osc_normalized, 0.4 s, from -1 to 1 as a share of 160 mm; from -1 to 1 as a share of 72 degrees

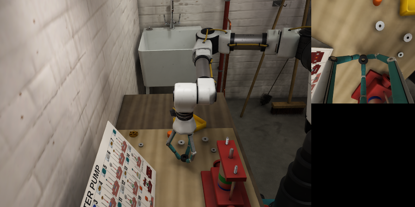R 520 31 62, -1 0 -100, -100 -2 1, 26, tips 0 -19 199, 16 10 199, -17 11 199. Camera 560 731 788, 7 -83 -56, -100 -5 -5

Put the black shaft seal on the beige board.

[0.000, -0.003, -0.160, 0.000, 0.000, 0.000, 0.87, 0.000, 0.008, -0.004, 0.000, 0.000, 0.000, 0.000, 0.000, 0.000]
